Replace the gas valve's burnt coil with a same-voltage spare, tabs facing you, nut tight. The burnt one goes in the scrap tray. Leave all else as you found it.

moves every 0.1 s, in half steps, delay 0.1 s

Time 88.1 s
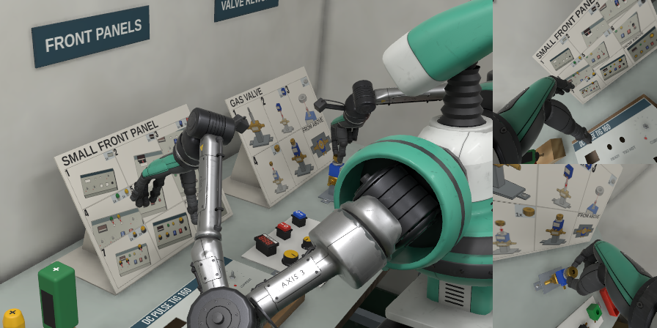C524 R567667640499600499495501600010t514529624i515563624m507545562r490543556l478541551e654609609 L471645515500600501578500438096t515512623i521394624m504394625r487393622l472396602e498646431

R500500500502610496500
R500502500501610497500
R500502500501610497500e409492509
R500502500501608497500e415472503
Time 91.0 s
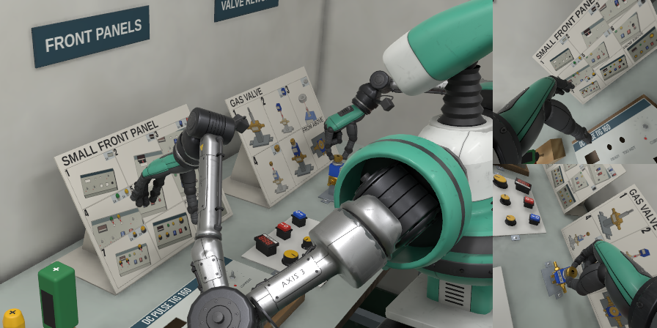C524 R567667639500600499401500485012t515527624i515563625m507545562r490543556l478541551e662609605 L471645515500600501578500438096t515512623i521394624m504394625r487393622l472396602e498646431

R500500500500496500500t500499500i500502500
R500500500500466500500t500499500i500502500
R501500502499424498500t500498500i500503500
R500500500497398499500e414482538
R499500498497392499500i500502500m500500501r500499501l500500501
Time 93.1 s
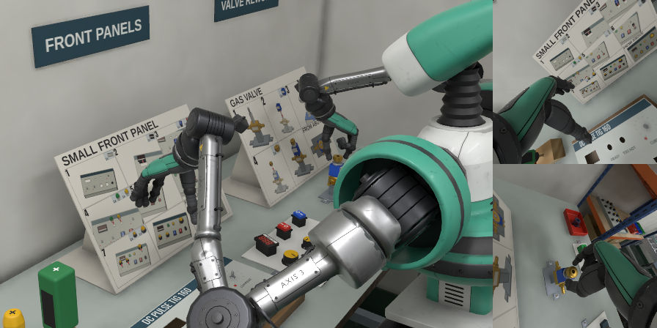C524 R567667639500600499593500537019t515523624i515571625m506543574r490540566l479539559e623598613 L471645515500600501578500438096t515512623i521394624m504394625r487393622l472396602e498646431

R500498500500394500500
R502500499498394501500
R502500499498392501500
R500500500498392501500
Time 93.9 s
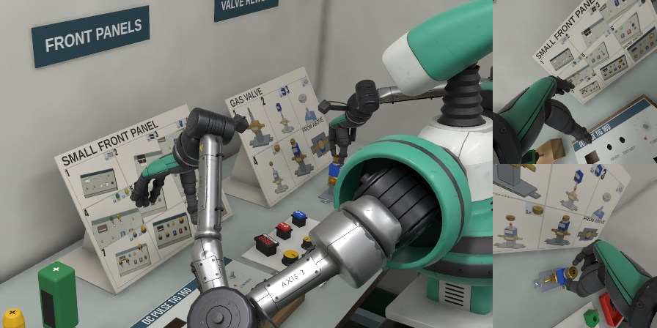C524 R567667639501600499465502593019t515523624i515571625m506543574r490540566l479539560e660606606 L471645515501600501578500438096t515512623i521394624m504394625r487393622l472396602e498646431

R501498502499428503500
R501498504499466503500
hold
hold
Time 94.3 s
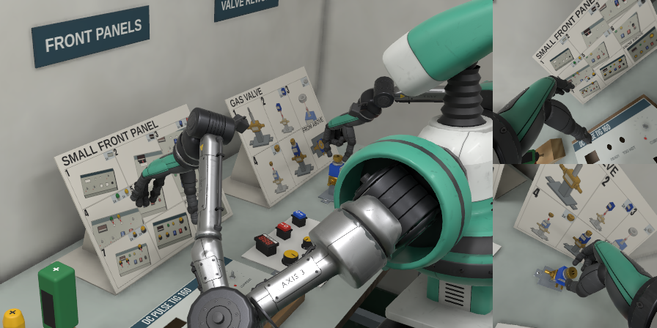C524 R567667640500600500423500564019t515523624i515571625m506543574r490540566l479539560e668611602 L471645515500600501578500438096t515512623i521394624m504394625r487393622l472396602e498646431

Ri500501500
R502500499498500501500t500504500i500497500
Ri500495500
Ri500494500
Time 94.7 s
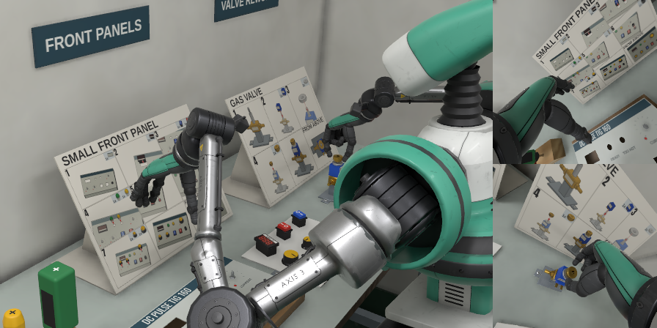C524 R567667640500600499423500564017t515525624i515570625m506543574r490540566l479539560e668611602 L471645515500600501578500438096t515512623i521394624m504394625r487393622l472396602e498646431

Rt500503500
Rt500498500i500497500
Rt500499500i499500500
Rt501507498i501494498m500500499r500501499l500500499
R500500500500506500500t501516496i502486496m500500497r500500497l500500497
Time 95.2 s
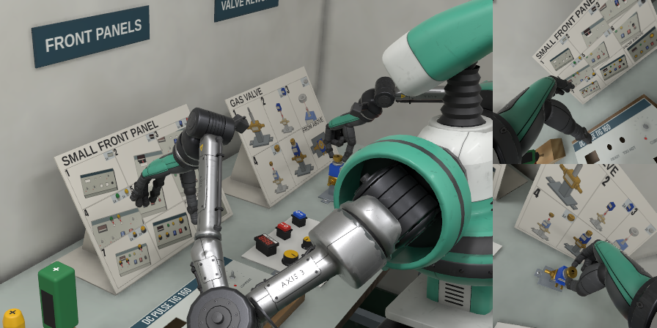C524 R567667640500600499423500564013t515526624i515564625m506543574r490540566l479539559e668611602 L471645515500600501578500438096t515512623i521394624m504394625r487393622l472396602e498646431

R500500500500540500500t502520494i503482494l501500497
R502500499499576498500m500500497r500500497
R502500499501598497500t502518495m500500497r500500497l501501497
R500500500502606499500m500500497r500500497e425462540
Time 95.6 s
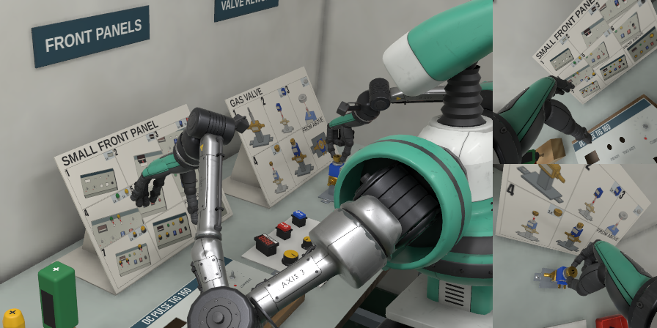C524 R567667640500600498450502586009t514529623i516563625m506543571r490540563l479539557e665609603 L471645515500600501578500438096t515512623i521394624m504394625r487393622l472396602e498646431

R500500500502608499500t503517495m500500497r500500497l500500498
R502498499502610499500t505517495m500500497r500500497l500500498
R502500499502610496500e394468530
R500500500502610496500m500500497r500501498l500501498
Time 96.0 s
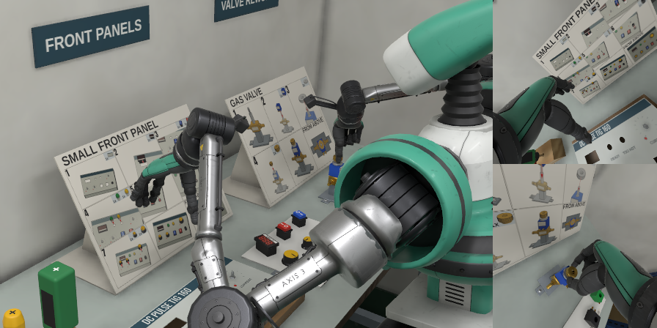C524 R568667640498600499533502594009t514529624i516563625m506543566r491540559l479540553e643601612 L471645515500600501578500438096t515512623i521394624m504394625r487393622l472396602e499646431

R499498498501610497500
R499498498501610497500
R500500500501610497500t504518495m500501498r499501499l500501499e421498502
R499500498499608498500
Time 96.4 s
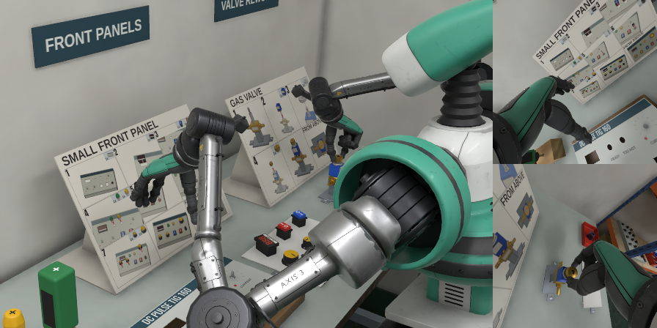C524 R568667639499600500585501552009t514529624i516563625m506543564r491541558l479540552e629600614 L471645515500600501578500438096t515512623i521394624m504394625r487393622l472396602e498646431

R499498498499608498500e441496495
R500500500499610498500m500501499r500501499
R500498500502610499500
R499500498500608500500
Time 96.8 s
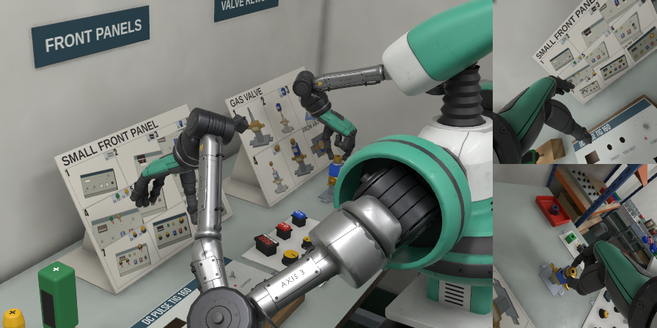C524 R567667639500600499597500477010t515529624i516563625m506545562r490542556l478541551e617600613 L471645515500600501578500438096t515512623i521394624m504394625r487393622l472396602e498646431

R500500500500608500500
R500500500500608500500
R500500500500608500500e528506505
R500500500500608500500
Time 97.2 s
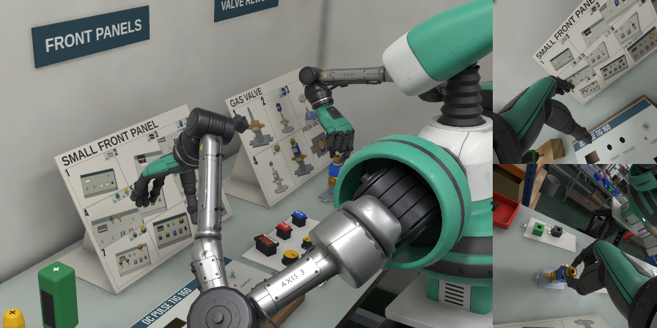C524 R567667639500600499553499415010t515529624i516563625m506545562r490542556l478541551e616605613 L471645515500600501578500438096t515512623i521394624m504394625r487393622l472396602e498646431

R500500500500608500500
R500500500500608500500
R500500500501608502500
R502500499503608501500
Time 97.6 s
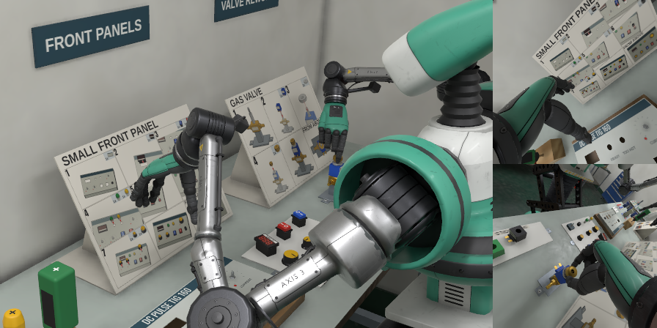C524 R567667639501600499470499405010t516529624i516563625m506545562r490542556l478541551e633606614 L471645515500600501578500438096t515512623i521394624m504394625r487393622l472396602e498646431

R502500499501610502500
R500500500501610502500
R500500500501608502500
R502500499503604501500
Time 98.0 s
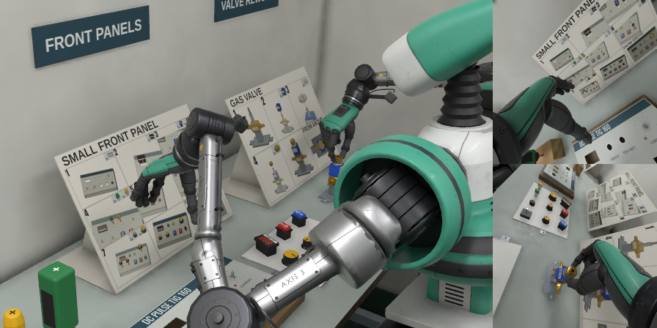C524 R567667639501600498416500446010t515529624i516563625m506545562r490542556l478541551e650607611 L471645515500600501578500438096t515512623i521394624m504394625r487393622l472396602e498646431

R500500500501572502500t505517495r500501499
R499500498501532502500
R499500498
hold
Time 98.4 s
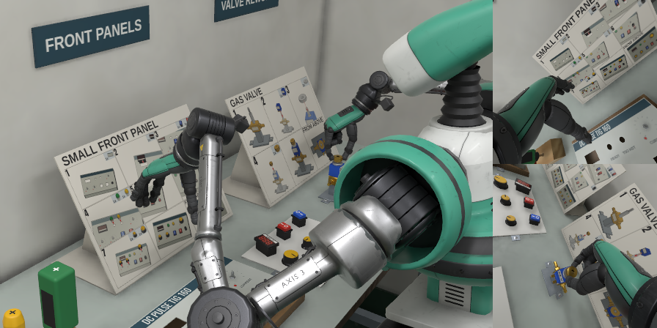C524 R567667639500600498401500485010t516529624i516563625m506545562r490543556l478541551e662609605 L471645515500600501578500438096t515512623i521394624m504394625r487393622l472396602e498646431

Rt503515496i502486496
Rt501506498i501494498
Rt499500500i500501500
Rt500499500i500501500
R502500499500498500500t500499500i500502500
R502500499500466500500t501498500i500502500
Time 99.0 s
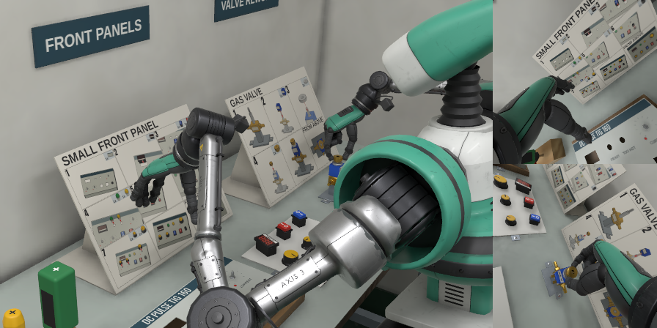C524 R567667639500600498401500484014t516526624i516565625m506545562r490543556l478541551e662609605 L471645515500600501578500438096t515512623i521394624m504394625r487393622l472396602e498646431

R500500500500424500500t501497500i500503500
R498500501498398501500i500502500
R498500501498392501500t500498500m500500501r500499501l500500501e400486535
R499500498498390501500t499499500i499502500m500499505r500498504l500500503
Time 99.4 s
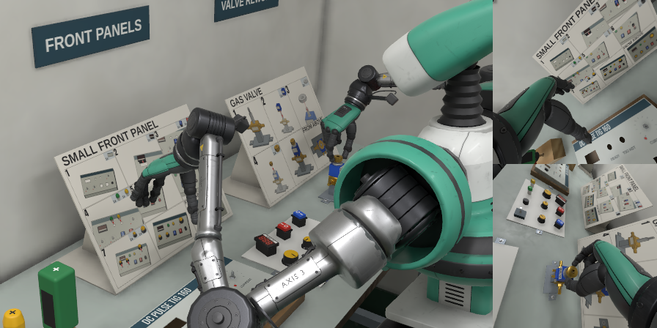C524 R567668639500600499429499429018t516524624i516568625m506545562r490543556l478541551e647607611 L471645515500600501578500438096t515512623i521394624m504394625r487393622l472396602e498646431

R499496498500390500500m500498507r500497505l500499503
R501498497499392498500i499502500m500498507r500499506l501498505
R502500499499392498500m500500506l500499503
R500500500499390498500m500500502r500499503l500500503
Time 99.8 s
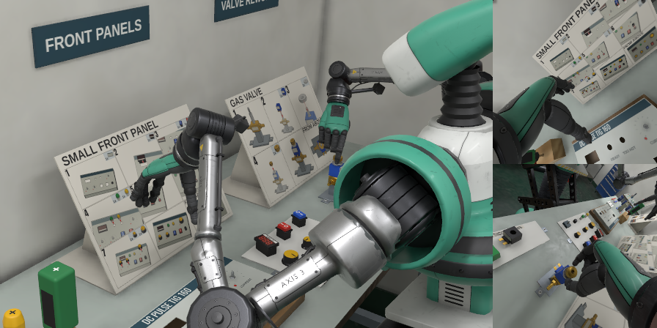C524 R567667639499600499490499401018t516523624i515570625m506543570r490540562l479540556e631606614 L471645515500600501578500438096t515512623i521394624m504394625r487393622l472396602e498646431

R500498500500390500500m500500502r500500502l500500502e431490495
R502498499500392500500m500500502r500500502
R503498501502392499500r500500502l500500501
R501498502502390499500m500501502r500500502l500500501e479474495
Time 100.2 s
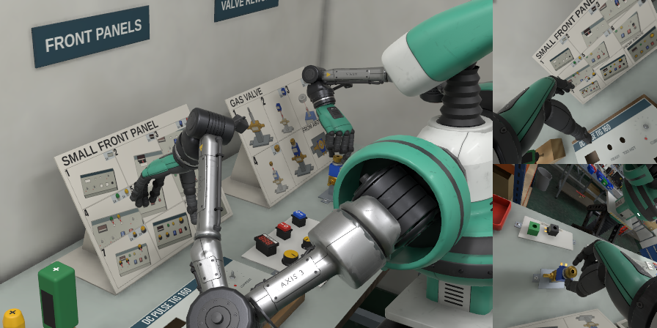C524 R567667639499600498570500428019t516523624i515571625m507543573r490540565l478540558e616605613 L471645515500600501578500438096t515512623i521394624m504394625r487393622l472396602e498646431

R501498502502390499500e492464496
R501498502502392499500
R503500501502392499500l501499501
R501500502500392500500
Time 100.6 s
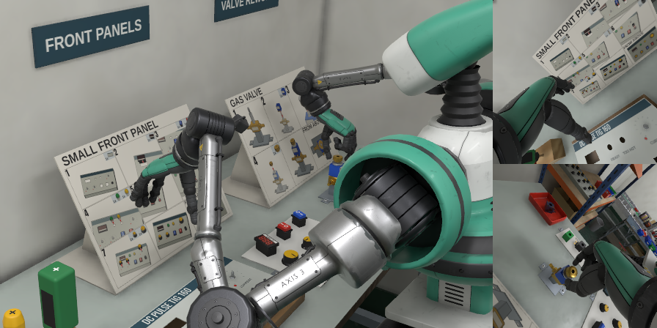C524 R567667639499600499599500488019t516523624i515571625m507544574r490540566l478540559e616600613 L471645515500600501578500438096t515512623i521394624m504394625r487393622l472396602e498646431

R500498500500392500500
R500498500500392500500
R502500499500392500500
R500500500498392501500
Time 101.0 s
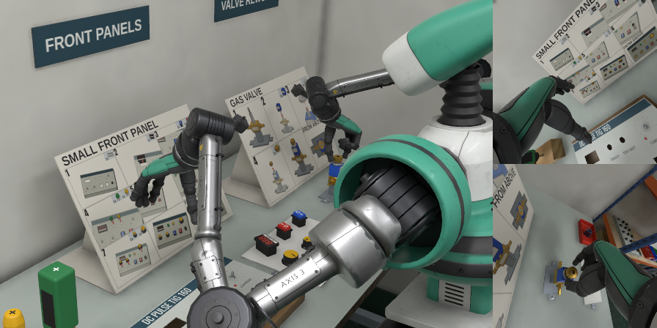C524 R567667640500600499579501562019t516523624i515571625m507544574r490540566l479539560e626597613 L471645515501600501578500438096t515512623i521394624m504394625r487393622l472396602e498646431

R500500500498394501500
R500500500499394503500e604536481
R502500499499392503500
R500500500499392503500
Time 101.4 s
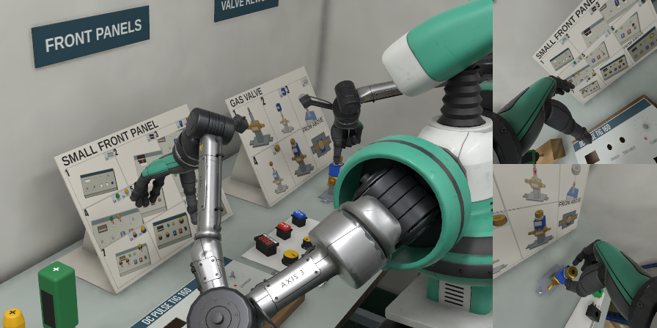C524 R567668639500600498503502600019t516523624i515571625m507544574r490540566l479539560e651603610 L471645515501600501578500438096t515512623i521394624m504394625r487393622l472396602e498647431

R500498500499392503500
R501500502499396503500
R501500502499400503500
R499498503499426503500
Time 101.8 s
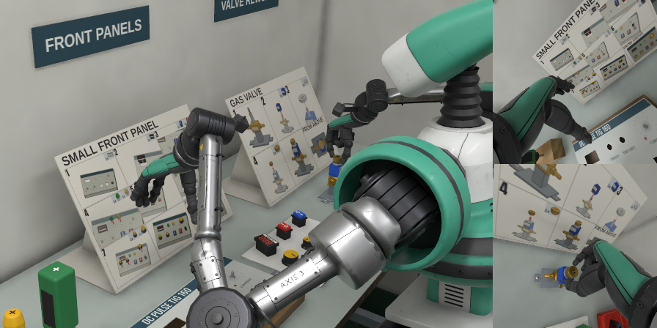C524 R567667639501600499441501580019t516523624i515571625m507544574r490540566l479539560e664609604 L471645515500600501578500438096t515512623i521394624m504394625r487393622l472396602e498646431

R501498504499466503500
hold
R502500499498500501500
R502500499
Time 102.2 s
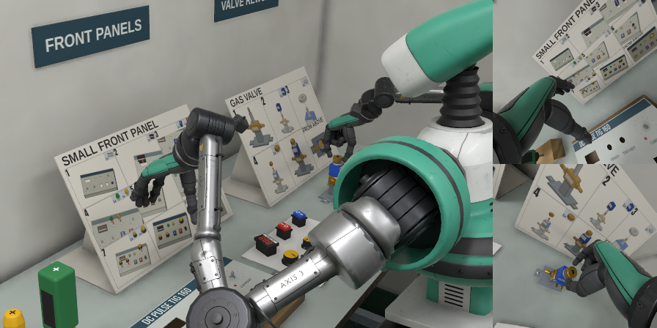C524 R567667640500600499423500564019t516523624i515571625m507544574r490540566l479539560e668611601 L471645515500600501578500438096t515512623i521394624m504394625r487393622l472396602e498646431

hold
Ri500501500
Rt499504500i500496500
Ri500496500
Rt500504500
